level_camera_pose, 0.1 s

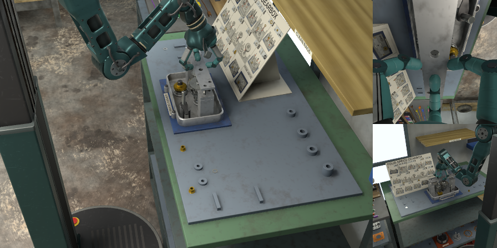R 28 926 1329, -6 99 14, -95 -10 30, 30, tips 0 -32 139, 27 16 139, -5 3 126. Base. Camera 1941, -1 66 75, 100 1 0
R507732582494599514405490530030t500500500i500500500m500500500 B500500500

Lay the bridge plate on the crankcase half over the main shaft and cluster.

R507733582494599514405490530013t500521487i473484480
